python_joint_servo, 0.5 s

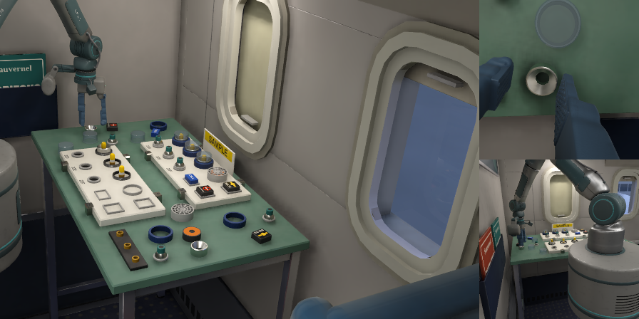R joints -41 43 102 2 37 -33, 440 365 44, -4 0 -100, -95 30 3, 50. Torso joints 159. Base. Camera -18 -1403 755, 47 78 -41, 88 -47 9
arm.servo_j([-0.718, 0.742, 1.784, 0.036, 0.640, -0.582])
arm.gripper.move(0.050)
torso.move(0.159)
base.move(0.000, 0.000, 0.000)

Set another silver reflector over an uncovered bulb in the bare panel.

arm.servo_j([-0.724, 0.755, 1.771, 0.046, 0.635, -0.593])
